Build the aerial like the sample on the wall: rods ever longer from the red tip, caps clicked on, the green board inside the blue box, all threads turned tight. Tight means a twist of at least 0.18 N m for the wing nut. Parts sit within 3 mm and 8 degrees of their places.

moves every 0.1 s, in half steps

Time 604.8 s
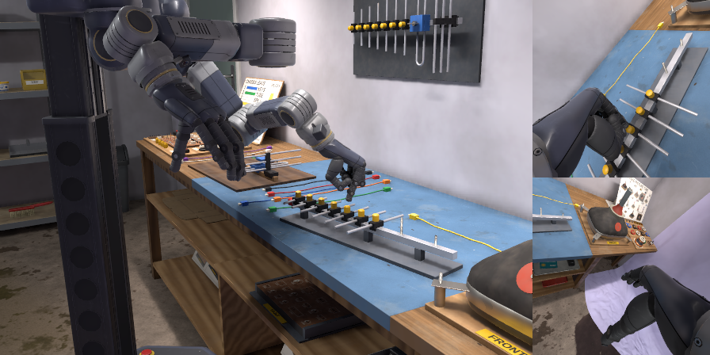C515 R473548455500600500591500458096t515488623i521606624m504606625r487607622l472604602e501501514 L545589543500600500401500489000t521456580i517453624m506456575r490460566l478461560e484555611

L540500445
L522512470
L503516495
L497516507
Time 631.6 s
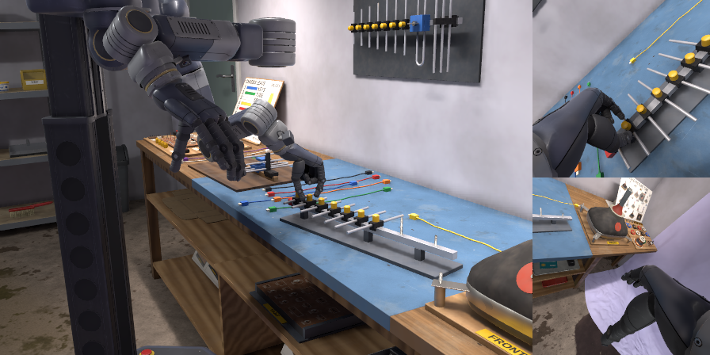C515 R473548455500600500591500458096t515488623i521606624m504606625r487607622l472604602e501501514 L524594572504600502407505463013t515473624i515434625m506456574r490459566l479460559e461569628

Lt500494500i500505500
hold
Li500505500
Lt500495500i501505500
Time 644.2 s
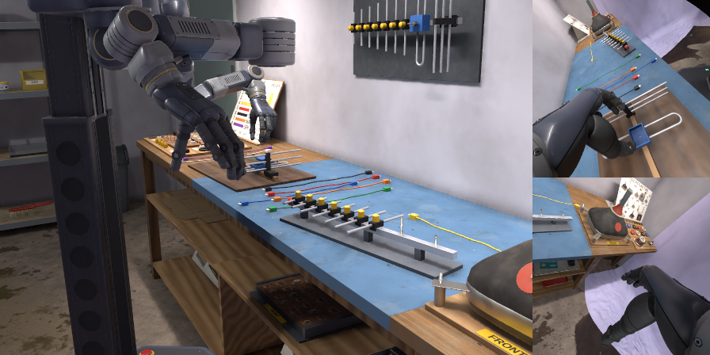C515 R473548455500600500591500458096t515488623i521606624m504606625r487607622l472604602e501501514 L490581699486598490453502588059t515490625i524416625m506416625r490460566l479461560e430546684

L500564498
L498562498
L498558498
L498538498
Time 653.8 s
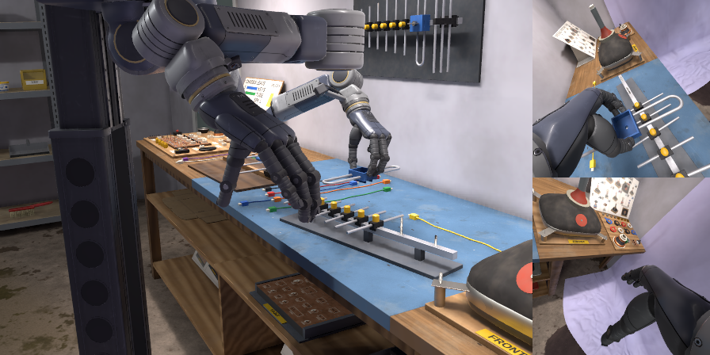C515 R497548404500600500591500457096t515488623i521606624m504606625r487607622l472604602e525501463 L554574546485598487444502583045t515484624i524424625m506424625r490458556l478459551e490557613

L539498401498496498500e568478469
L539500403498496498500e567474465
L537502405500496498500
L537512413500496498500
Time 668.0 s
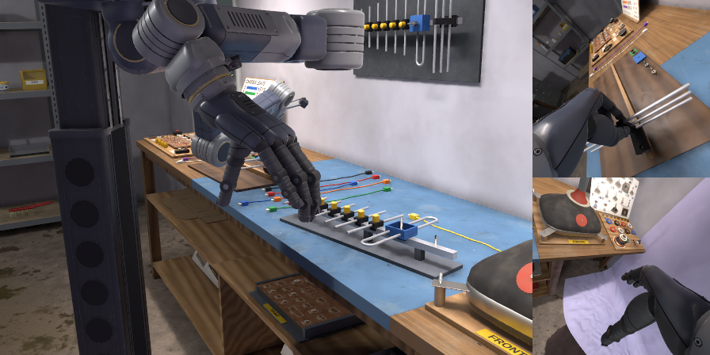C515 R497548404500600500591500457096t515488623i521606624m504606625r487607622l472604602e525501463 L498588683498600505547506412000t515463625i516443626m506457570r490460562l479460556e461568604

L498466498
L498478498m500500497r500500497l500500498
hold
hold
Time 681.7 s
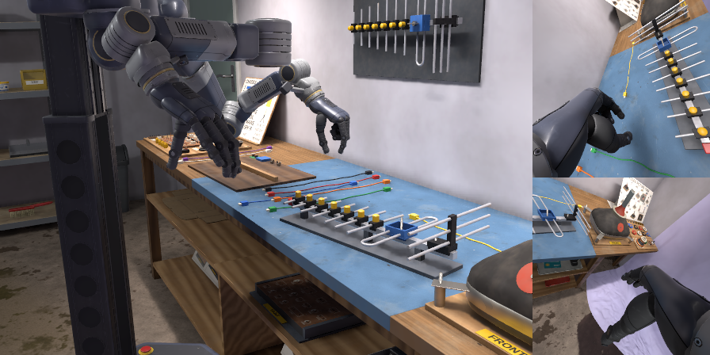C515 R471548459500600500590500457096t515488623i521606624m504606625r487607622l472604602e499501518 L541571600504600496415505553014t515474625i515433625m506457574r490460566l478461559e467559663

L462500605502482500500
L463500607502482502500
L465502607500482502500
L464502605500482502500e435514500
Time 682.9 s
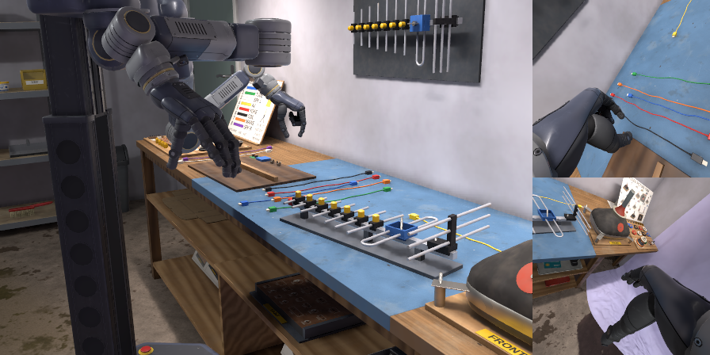C515 R471548460500600500590500457096t515488623i521606624m504606625r487607622l472604602e499501518 L518571670504600499401505514014t515474625i515433625m506457574r490460566l478461559e432568660

L463500607500482500500e505502493
L464500603500482500500e508500501
L464498603502480500500e505494517
L466498603502482500500e506492523
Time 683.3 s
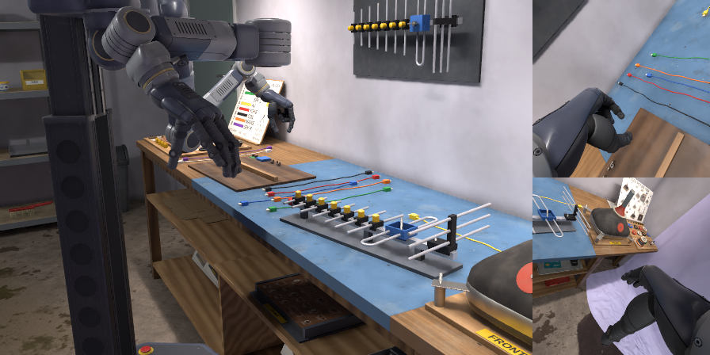C515 R471548460500600500591500457096t515488623i521606624m504606625r487607622l472604602e499501518 L510571693505600499400505500014t515474625i515433625m506457574r490460566l478461559e433568661

L464498605500482500500e508488525
L464500605500482500500
L462500605502480502500e507482533
L462498605502480502500e512482535
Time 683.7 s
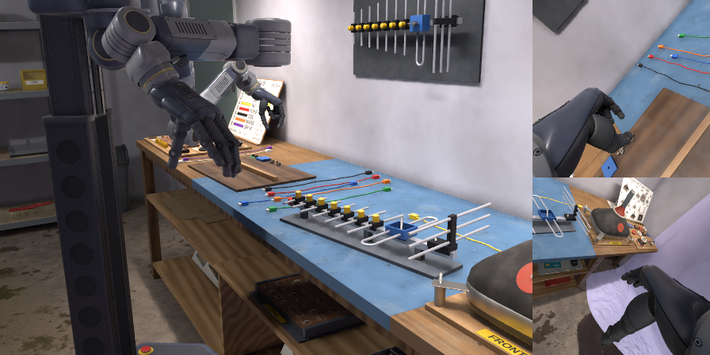C515 R471548460500600500590500457096t515488623i521606624m504606625r487607622l472604602e499501518 L503572716504600500401504486014t515474625i515433625m506457574r490460566l478461559e434565667

L466498603502482500500
L464498603502482500500
L462498605502482500500
L464498605502482500500
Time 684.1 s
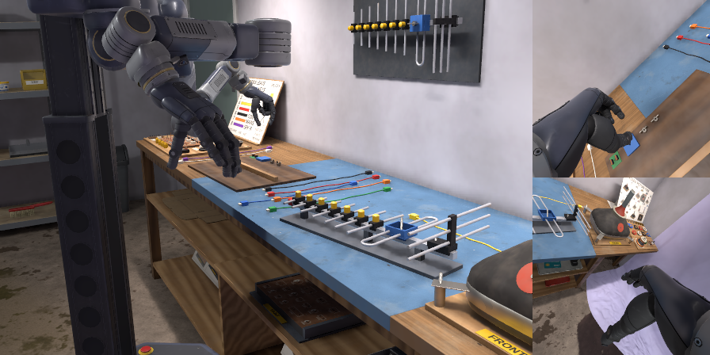C515 R471548460500600500591500457096t515488623i521606624m504606625r487607622l472604602e499501518 L495571739504600501404504473014t515474625i515433625m506457574r490460566l478461559e435559677

L464500601502480500500
L465504599502482500500
L468514592502484500500
L471524586502484500500
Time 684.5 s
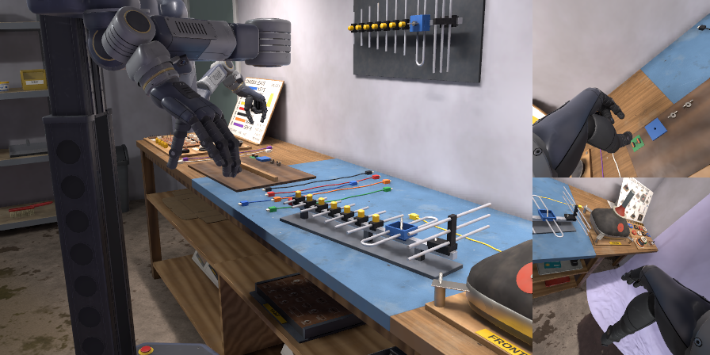C515 R471548460500600500590500457096t515488623i521606624m504606625r487607622l472604602e499501518 L488573761504600501408504460014t515474625i515433625m506457574r490460566l478461559e436550686

L475538571502486500500
L480552552502490500500
L488562528502494500500
L494566513
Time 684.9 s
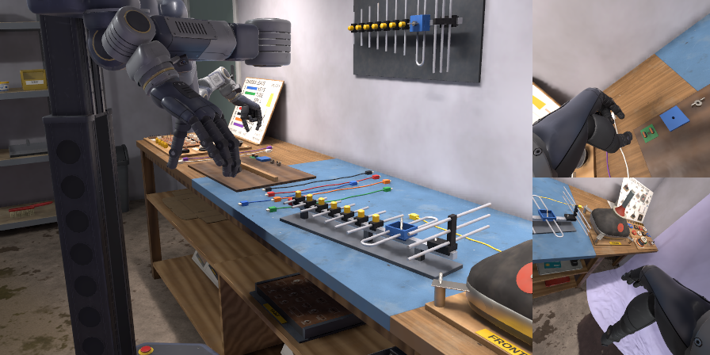C515 R471548460500600500590500457096t515488623i521606624m504606625r487607622l472604602e499501518 L484584773505600501412505453014t515474625i515433625m506457574r490460566l478461559e437545690

L498568502
L500566498
L498562498
L498554498
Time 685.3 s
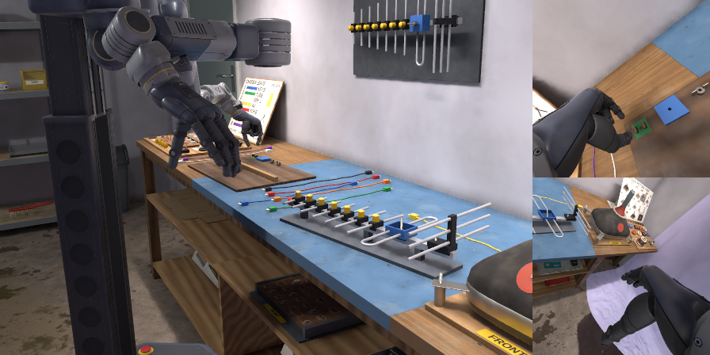C515 R471548460500600500590500457096t515488623i521606624m504606625r487607622l472604602e499501518 L484599774504600501412505453014t515474625i515433625m506457574r490460566l478461559e438546689

L500532498
hold
hold
hold
hold
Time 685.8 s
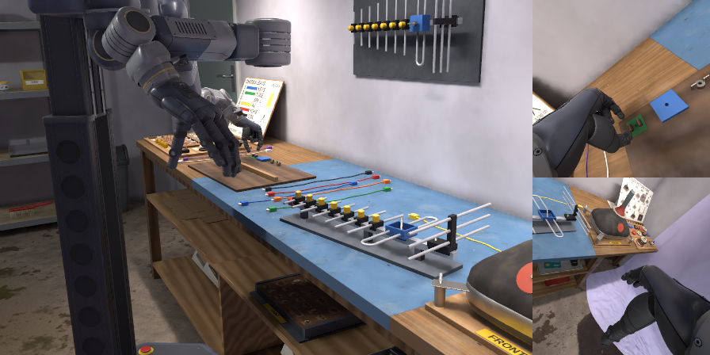C515 R471548460500600500590500457096t515488623i521606624m504606625r487607622l472604602e499501518 L484603774504600502412505453014t515474625i515433625m506457574r490460566l478461559e439546689

hold
L498498498
L497498496
hold
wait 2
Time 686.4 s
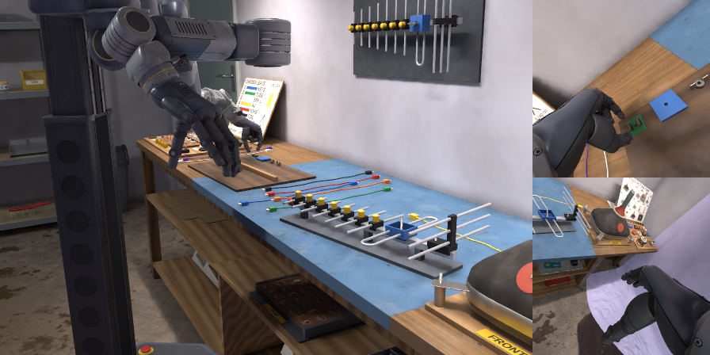C515 R471548460500600500590500457096t515488623i521606624m504606625r487607622l472604602e499501518 L484603774504600502412505453014t515474625i515433625m506457574r490460566l478461559e439547689

L496506499
L496516499
L498522498
L497520496
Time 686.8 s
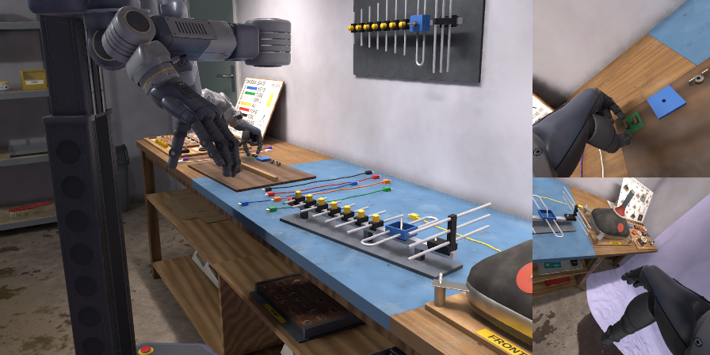C515 R471548460500600500590500457096t515488623i521606624m504606625r487607622l472604602e499501518 L483607773504600502412505453014t515474625i515433625m506457574r490460566l478461559e439546689

L498510498
L498502498
hold
L498500498500498502500
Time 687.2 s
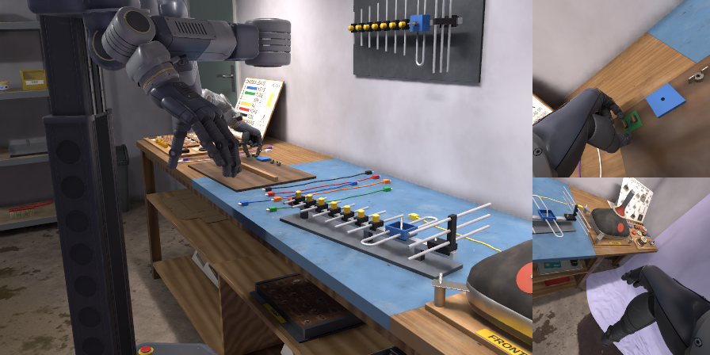C515 R471548460500600500590500457096t515488623i521606624m504606625r487607622l472604602e499501518 L483608773504600502412505453014t515474625i515433625m506457574r490460566l478461559e440546689

hold
L500500498500500500500
hold
hold
Lt501494500i500503500
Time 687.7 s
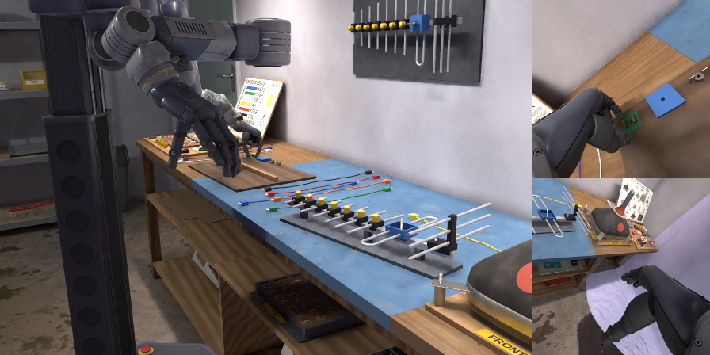C515 R471548460500600500590500457096t515488623i521606624m504606625r487607622l472604602e499501519 L483608773504600502412504453014t515474625i515433625m506457574r490460566l478461559e440546689

Li500504500
Lt501493500i500504500
Lt500494500i500504500
Lt500494500i499500500
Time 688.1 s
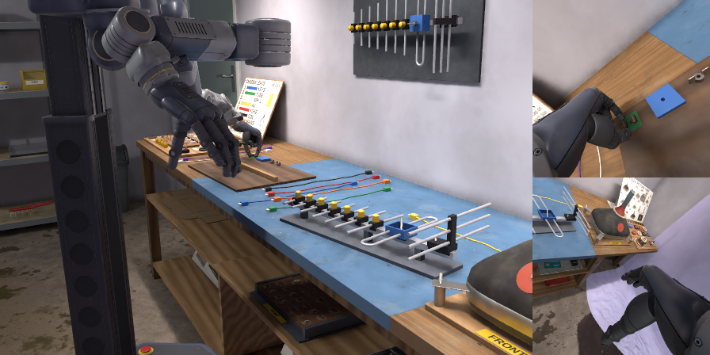C515 R471548460500600500590500457096t515488623i521606624m504606625r487607622l472604602e499501519 L483608773504600502412504453005t515467625i515436626m506457574r490460566l478461559e440546689

Lt500494500
Lt500497499i500504499
Lt500493497i501509498m500500498r500499498l501500499
L498498498t501493497m500500497r500500497l501500497
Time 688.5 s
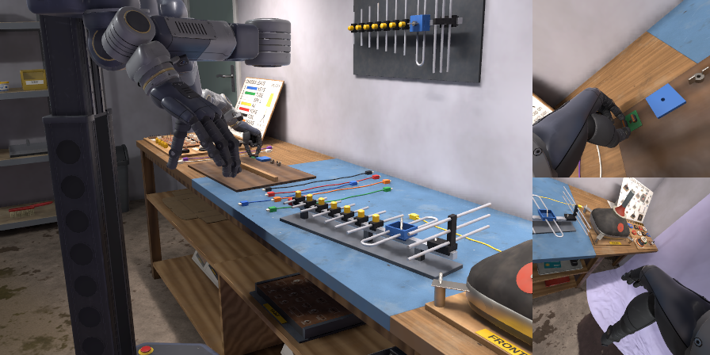C515 R471548460500600500590500457096t515488623i521606624m504606625r487607622l472604602e499501519 L483608773504600502412504453003t515465625i515438625m506457573r490460565l479461559e440546689

L498486498t501491497i501509498m500500497r500500497
L498470500m500500497r500500497l501500497e488502500
L498462500m500500497r500500497e488500500
L498464498i501508498m500500497r500500497l500500498
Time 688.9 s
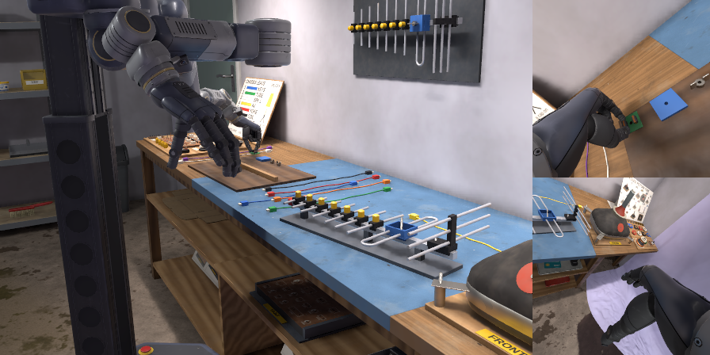C515 R471548460500600500590500457096t515488623i521606624m504606625r487607622l472604602e499501518 L483602774504600502412504453001t515464624i515439625m506456569r490460561l479461555e438547689

L498478498
L498492498m500500497r500499497l500500498
hold
Lm500500497r500499498l500499498
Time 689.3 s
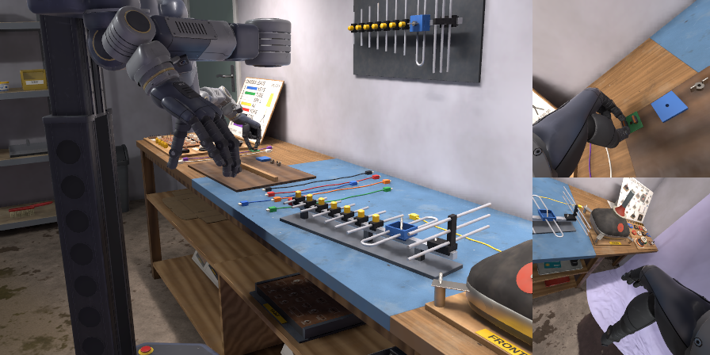C515 R471548460500600500590500457096t515488623i521606624m504606625r487607622l472604602e499501519 L483601773504600502412504453001t515464624i515439625m506456566r490459558l479460553e438547689

L498496498
L498488498m500500497r500499498
L498480498
Lm500499498r499499499l500499499
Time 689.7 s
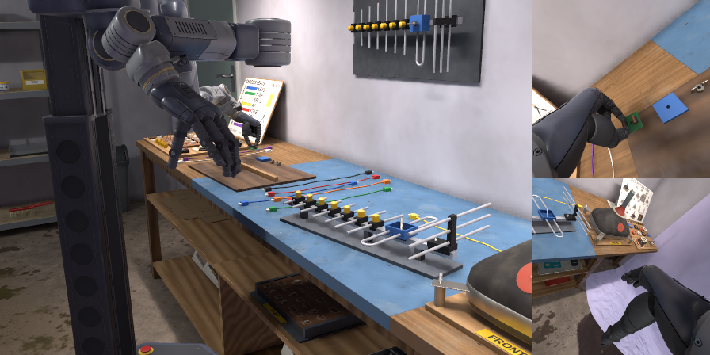C515 R471548460500600500590500457096t515488623i521606624m504606625r487607622l472604602e499501518 L483598773504600502412504453001t515464624i515439625m506456563r490459556l478459552e437547689

L498494498
hold
Lr500498499
B500499500
B504492500
B511480500
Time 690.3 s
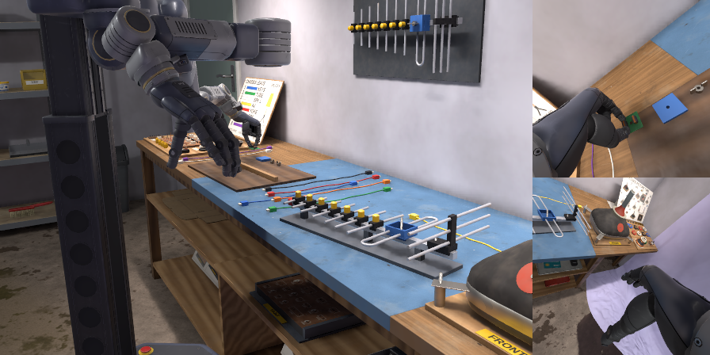C515 R472548459500600500590500457096t515488623i521606624m504606625r487607622l472604602e500501517 L483599773504600502412504453001t515464624i515439625m506455563r490457555l478459551e438547688

L501494494 B518466500
B522456500
B524452500
B524454500
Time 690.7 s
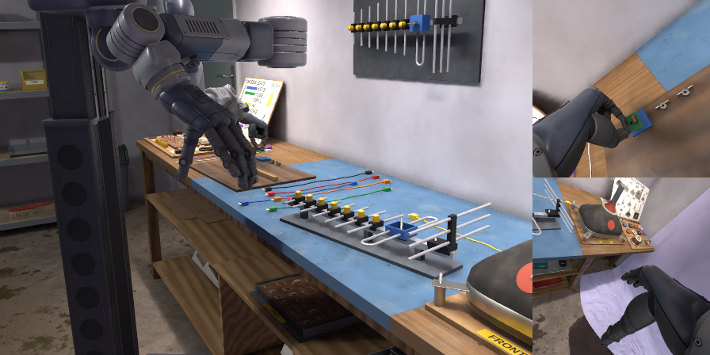C515 R479549439500600501590501457096t515488623i521606624m504606625r487607622l472604602e507501498 L491598753504600502412504453001t515464624i515439625m506455563r490457555l478459551e445547669

B520462500
B514474500
B506488500
hold
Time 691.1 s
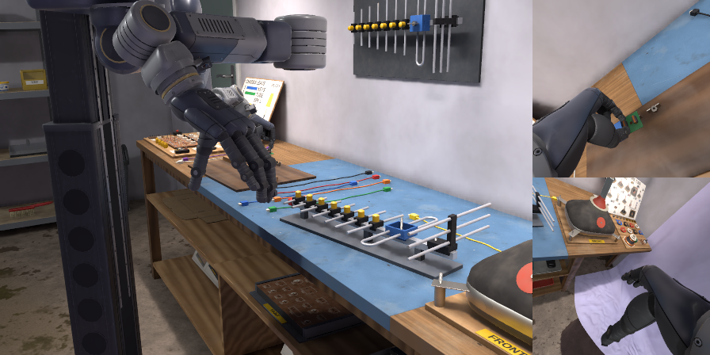C515 R485549427499600501591501458096t515488623i521606624m504606625r487607622l472604602e512501486 L497597740504600502412504453001t515464624i515439625m506455563r490457555l478459551e450547657

hold
hold
hold
hold
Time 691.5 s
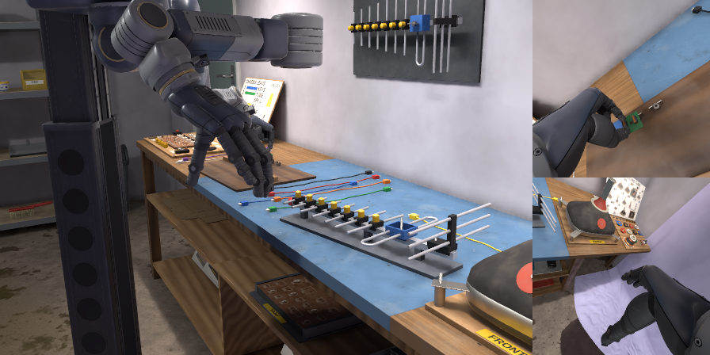C515 R484548428500600500590500457096t515488623i521606624m504606625r487607622l472604602e512501487 L496598742504600502412504453001t515464624i515439625m506455563r490457555l478459551e450547657

hold
hold
hold
hold
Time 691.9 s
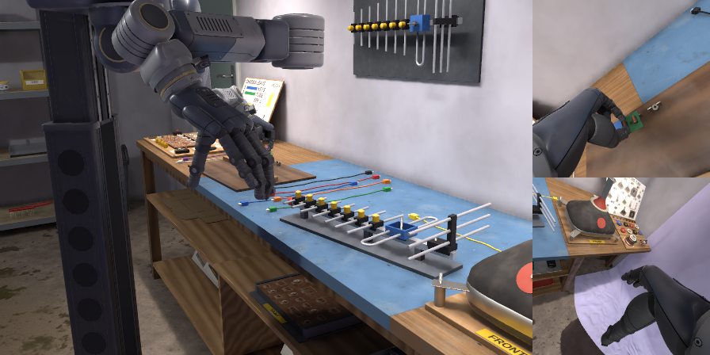C515 R484548428500600500590500457096t515488623i521606624m504606625r487607622l472604602e512501487 L496598742504600502412504453001t515464624i515439625m506455563r490457555l478459551e450547657

L499470496
L504442489
L513432469
L524436448500498500500
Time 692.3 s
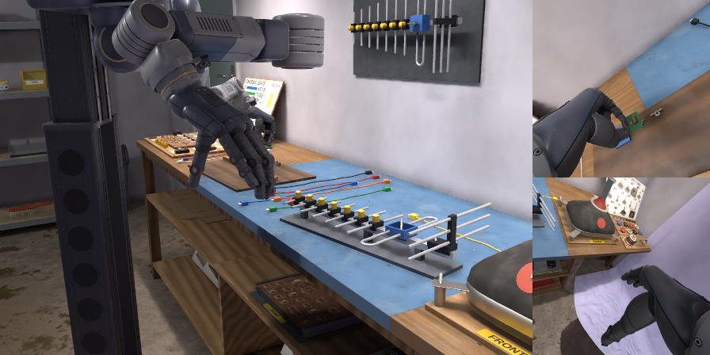C515 R484548428500600500590500457096t515488623i521606624m504606625r487607622l472604602e512501487 L498589739504600502412504453001t515464624i515439625m506455563r490457555l478459551e449549655

L537456425
L546478410498498498500
L549494403498498498500
L549498403
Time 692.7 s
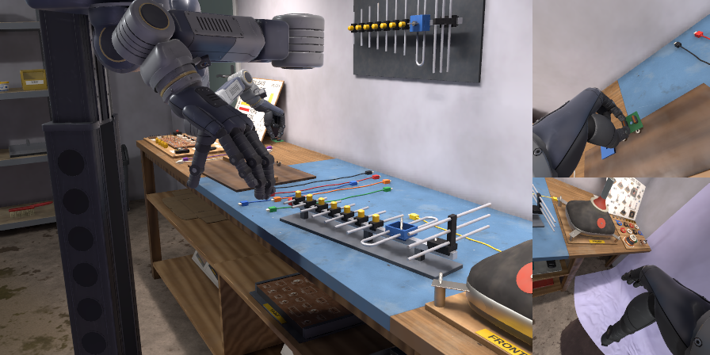C515 R484548428500600500590500457096t515488623i521606624m504606625r487607622l472604602e512501487 L507582721504600502413505451001t515464624i515439625m506455563r490457555l478459551e450559644

L551500401498498500500
L549498403e502532447
L549498403500498498500e500528449
L549498403500498498500
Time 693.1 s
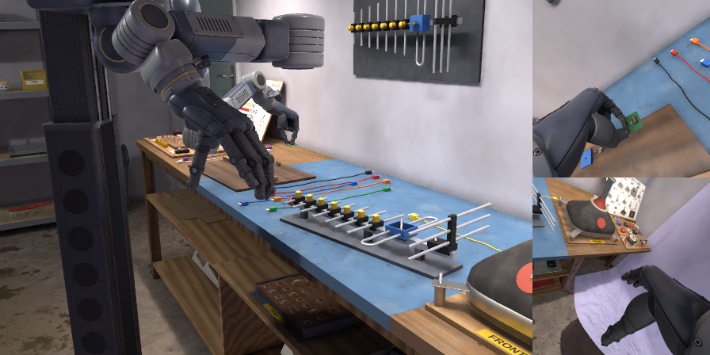C515 R484548428500600500590500457096t515488623i521606624m504606625r487607622l472604602e512501487 L518582700505600502414505449001t515464624i515439625m506455563r490457555l478459551e451566632

L549500403498498498500
L549500403498498498500
L547500403
L547498401500498500500
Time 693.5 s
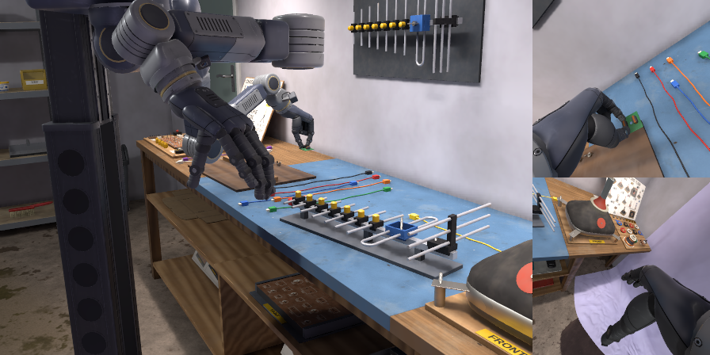C515 R484548428500600500590500457096t515488623i521606624m504606625r487607622l472604602e512501487 L529583678506600502415506448001t515464624i515439625m506455563r490457555l478459551e452570622

L545498402
L543500400498498498500
L541500400498498498500
L538498399500498500500
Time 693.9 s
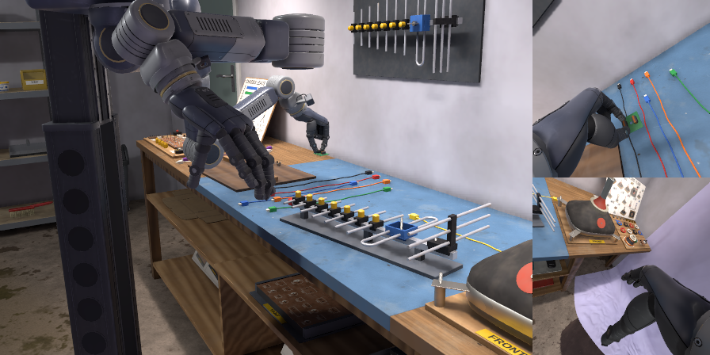C515 R484548428500600500590500457096t515488623i521606624m504606625r487607622l472604602e512501487 L539583657506600501416506446001t515464624i515439625m506455563r490457555l478459551e453572615

L536498397500498500500
L534500397500496498500e506500497
L530500398
L528498398
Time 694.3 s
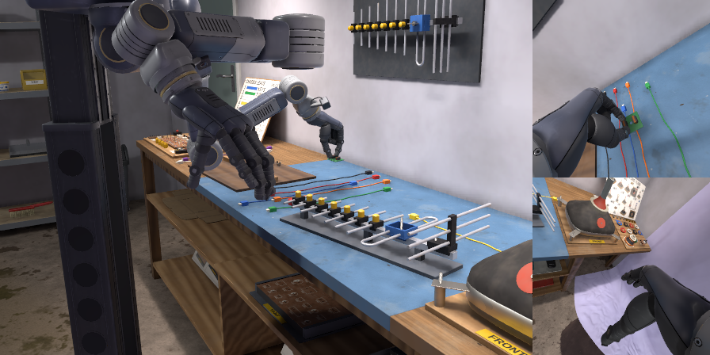C515 R484548428500600500590500457096t515488623i521606624m504606625r487607622l472604602e512501487 L547583634507600502417507444001t515464624i515439625m506455563r490457555l478459551e454572613

L526500395498498500500
L524500395
L522498395500498498500
L519498394500498498500t501493498
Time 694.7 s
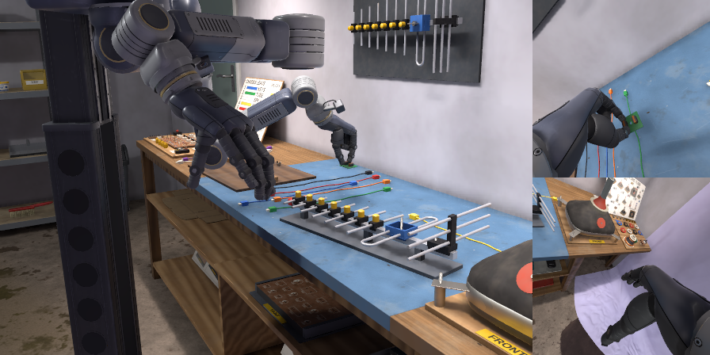C515 R484548428500600500590500457096t515488623i521606624m504606625r487607622l472604602e512501487 L553583611507600502418507443001t515464624i515439625m506455563r490457555l478459551e461571614

L517500392500498498500
L515500394e563482500
L513498395498498500500
L511498393498496500500
